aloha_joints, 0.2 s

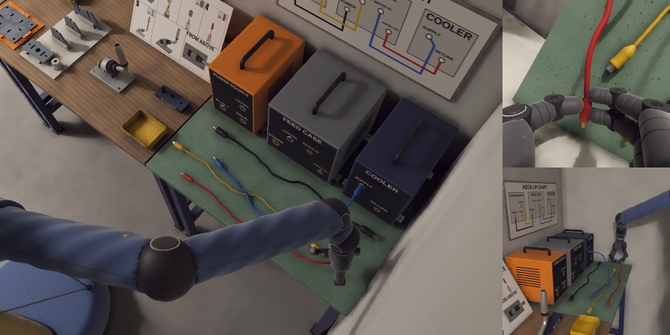R joints 11 108 -53 66 -53 28 55, 328 -1146 869, 4 -9 -100, 98 22 2, 6, tips 0 -15 158, 15 11 161, -15 14 160. Torso joints 639. Base. Camera -109 -1013 2281, 43 13 -90, 28 -96 -1
[0.193, 1.884, -0.920, 1.151, -0.919, 0.490, 0.967, 0.04, 0.000, -0.015, 0.158, 0.015, 0.011, 0.161, -0.015, 0.014, 0.160, 0.639, 0.000, 0.000, 0.000]

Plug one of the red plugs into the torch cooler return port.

[0.134, 1.880, -0.882, 1.122, -0.891, 0.529, 0.812, 0.00, 0.000, -0.004, 0.152, 0.015, 0.002, 0.155, -0.015, 0.005, 0.156, 0.639, 0.000, 0.000, 0.001]
